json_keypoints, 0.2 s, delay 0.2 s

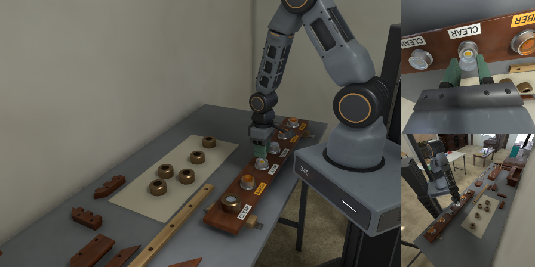R 191 -264 904, 0 0 -100, 78 62 0, 35. Base. Camera 705 584 1474, -29 -85 -45, -93 36 -6
{"arm": {"points": [190.7, -264.2, 1023.8, 169.4, -281.1, 903.8, 212.1, -247.1, 903.8]}, "base": [0.0, 0.0, 0.000]}

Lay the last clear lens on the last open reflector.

{"arm": {"points": [191.2, -263.8, 1014.2, 171.0, -279.9, 894.1, 211.5, -247.6, 894.2]}, "base": [-0.1, 0.0, 0.000]}
